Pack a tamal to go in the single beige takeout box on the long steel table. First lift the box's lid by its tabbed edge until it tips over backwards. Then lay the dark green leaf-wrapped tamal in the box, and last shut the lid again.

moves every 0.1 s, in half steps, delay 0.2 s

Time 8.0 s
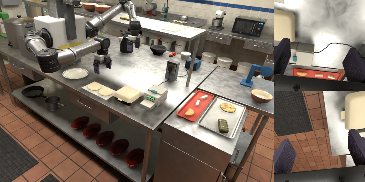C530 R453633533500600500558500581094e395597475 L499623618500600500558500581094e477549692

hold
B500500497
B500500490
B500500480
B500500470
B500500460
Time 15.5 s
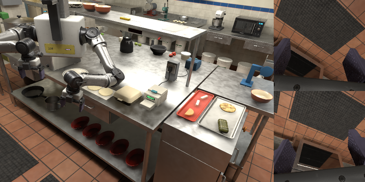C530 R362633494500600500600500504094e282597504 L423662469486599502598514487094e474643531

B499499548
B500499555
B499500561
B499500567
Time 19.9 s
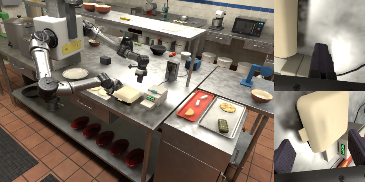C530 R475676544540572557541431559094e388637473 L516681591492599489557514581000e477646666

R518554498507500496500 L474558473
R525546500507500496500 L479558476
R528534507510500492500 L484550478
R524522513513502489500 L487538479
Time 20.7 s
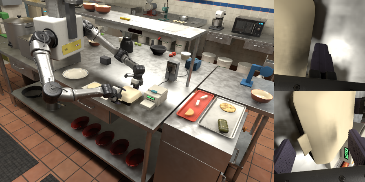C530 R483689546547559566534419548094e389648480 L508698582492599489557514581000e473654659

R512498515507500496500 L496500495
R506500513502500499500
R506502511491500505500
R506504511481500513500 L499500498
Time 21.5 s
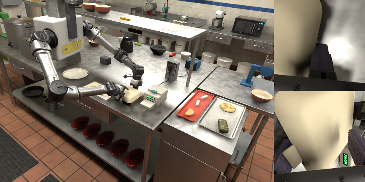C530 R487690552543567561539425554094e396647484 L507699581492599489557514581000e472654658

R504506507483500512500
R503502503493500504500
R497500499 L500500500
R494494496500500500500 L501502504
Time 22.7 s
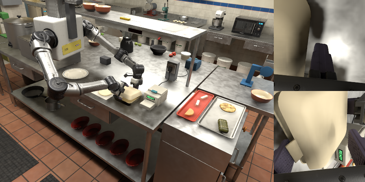C530 R486681550543567561539425554094e397641481 L508697585494599489557513581000e472654661

R507450508514500491500 L438460572496498476500e479494605
R506452511508500493500 L418462556495498472500
R508454512506500494500 L403466527495500472500
R509456514507498496500 L399472495493500473500
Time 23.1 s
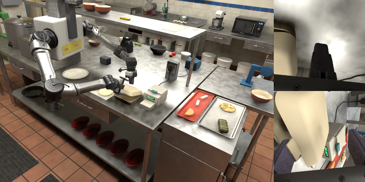C530 R487670551549554569531416544094e393642479 L497689600511598486557506582000e469653681

R512456517 L407480456487500475500
R515458518502500499500 L419488431486500477500
R515464520 L433496415487500479500
R515466520 L441500408488500483500
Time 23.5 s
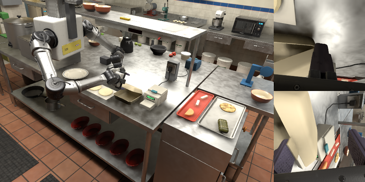C530 R489661555549550571529414541094e396639479 L477683596530593479558500582000e464657687

R516468522 L458502409490500489500
R518470521 L480504416494500494500e497516418
R517474524 L504508431
R516476522 L520516449
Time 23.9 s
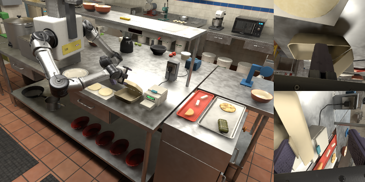C530 R492653559550550571529413541094e401636481 L466684577540587472557500582000e460666669

R513482521 L522526467
R513484521 L519532483
R512486517 L513534494
R512488515 L508532497
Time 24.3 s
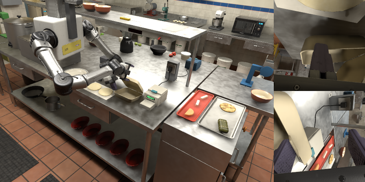C530 R496649564550550571529413541094e406634483 L470688567541587471557500582000e461667659

R512488515 L501524497
R513486519 L500516500
R518482528
R525482536
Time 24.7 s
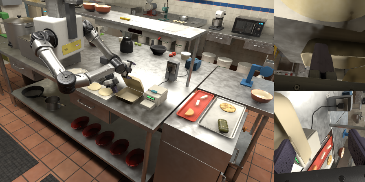C530 R498646568550550571529413541094e410633486 L471694566541587471557500582000e459668659

R533480546502500499500 L500500500
R540480554503500497500
R544484561505500496500
R546492565508500493500
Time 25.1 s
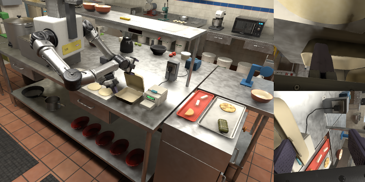C530 R504642576550549571528413540094e417631492 L471695566541587471558500582000e459669659

R546500565510502492500
R545508563510502492500
R542516560510500492500
R537520553510500492500
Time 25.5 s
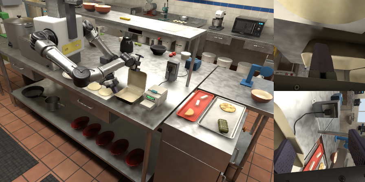C530 R515641592552542574524409534094e427633508 L471695566541587471558500582000e459669659

R529522541507500496500
R523520530505502496500
R515516520503502497500
R508510512
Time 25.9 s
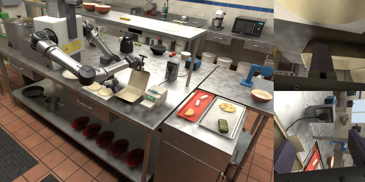C530 R521645601553536577521407529094e430636517 L471695566541587471558500582000e459669659

R504504505
hold
hold
R484494478493498504500 L492478507501498502500
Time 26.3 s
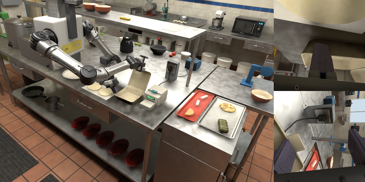C530 R523646603554534577520406528094e431637521 L471695566541587471558500582000e459669659

R469486454483496512489 L479454513503496503500
R461482423476498523500 L456436509507494508500e509492476
R466484402474502534500 L434432499509494514500e502494451
R496496389482514546500 L414436483513496519500e492500427
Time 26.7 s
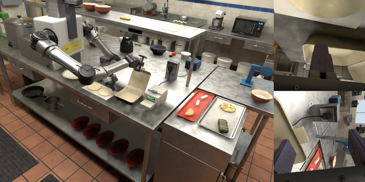C530 R519645597551544574525410536094e431634516 L468688568540588473556500583000e459668659

R527510387491526554500 L400446473514498523500e498490408
R544520388495534554500 L394450469514500523500e530452403
R546520389496540550500 L396452468516500522500e552418400
R533520387495544548500 L398452469516500522500e541412397
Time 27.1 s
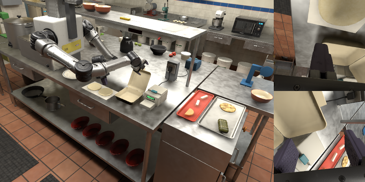C530 R520645573540567562559429539083e430623505 L448675564527595482554501584000e459667645

R510522380495544546500 L394452469517500524500e516426399
R480524382495542540500 L395452471517500524500e497440404
R456522386497540533500 L404456472513500521500e492444414
R436520395498534526500 L425466477510500518500e494450434
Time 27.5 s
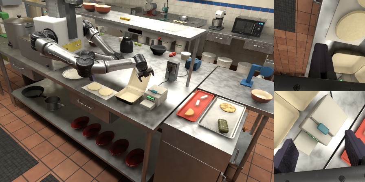C530 R525649548531582548589457517083e432615506 L426665557511599493554500584000e467651624

R424518403497530522500 L451476485508500512500e496460457
R418518410498528520500 L474488492504500507500e499476477
R418516410498528520500
R418518410498528520500 L498500501
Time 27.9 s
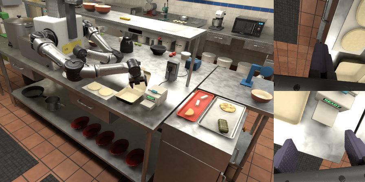C530 R511654526526588539597475493083e422615490 L412658553501600500554499584000e465640609

R418516410498528518500
R417518408498530518500e424490444
R417518408498530518500
R417516408497530516500
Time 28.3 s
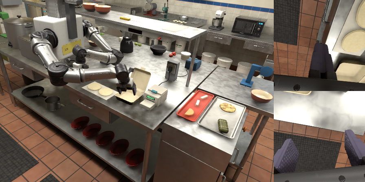C530 R493657506522592533595488472083e405615475 L412658553500600500554500584000e466639608

R417516408497530516500
R419516407497530516500
R420516409496530514500
R418516410494530515500
